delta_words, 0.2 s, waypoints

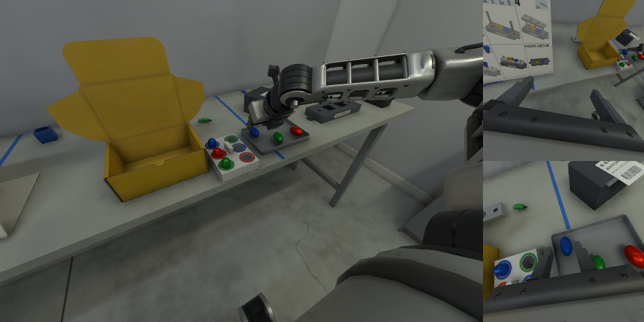R 48 272 475, -27 74 61, 92 0 40, 42. L -411 118 -26, 0 58 82, 100 -2 2, 110. Base. Head -28 42. Camera 336, 0 67 74, 100 0 0

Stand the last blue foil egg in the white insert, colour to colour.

R right 2 down 22 away 9 L away 1 B500500500
